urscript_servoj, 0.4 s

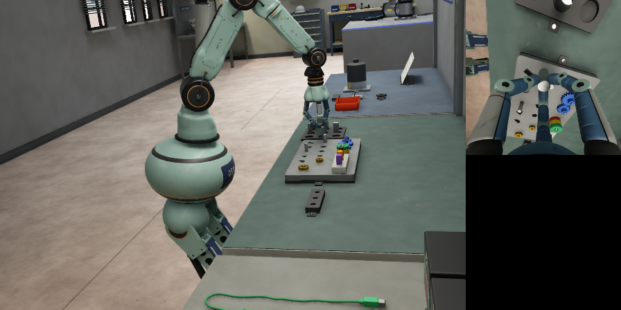R joints -24 19 116 -4 39 41, 382 177 78, 0 0 -100, 97 -23 -1, 16, tips 0 -16 146, 15 9 146, -13 8 146. Torso joints 282. Base. Camera 627 -1763 572, -28 92 -29, 96 26 -11
servoj([-0.4197, 0.3343, 2.0164, -0.0756, 0.6749, 0.7102])
rq_move(226)
set_thumb([0.000, -0.016, 0.146])
set_index([0.015, 0.009, 0.146])
set_middle([-0.013, 0.008, 0.146])
set_torso([0.282])
set_base([0.000, 0.000, 0.0000])

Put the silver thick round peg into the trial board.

servoj([-0.2814, 0.2367, 2.1816, -0.0627, 0.6068, 0.5657])
rq_move(252)
set_thumb([0.000, -0.004, 0.141])
set_index([0.000, 0.000, 0.138])
set_middle([0.002, -0.001, 0.138])
